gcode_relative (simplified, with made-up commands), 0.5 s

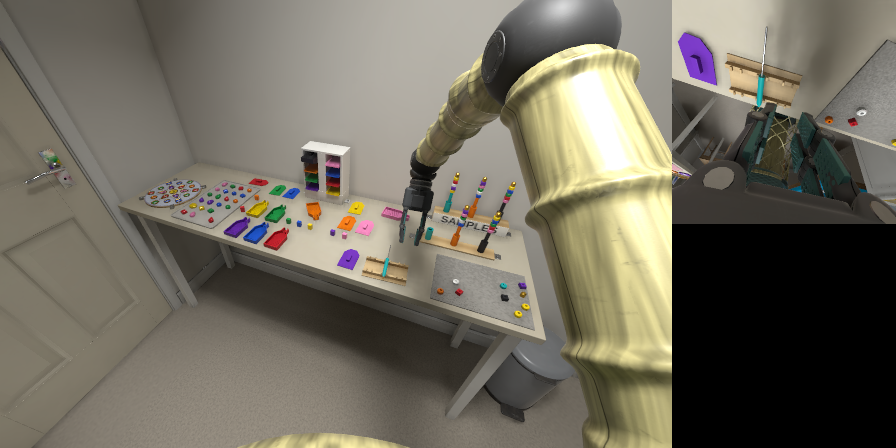R 770 -125 928, -49 9 -86, -18 -98 1, 31. Camera 136 12 1456, 78 11 -62, 14 -99 0

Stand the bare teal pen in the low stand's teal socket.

G91 G1 X-21.4 Y52.9 Z-50.7 A1.7 B7.6 C0.8 S31.2
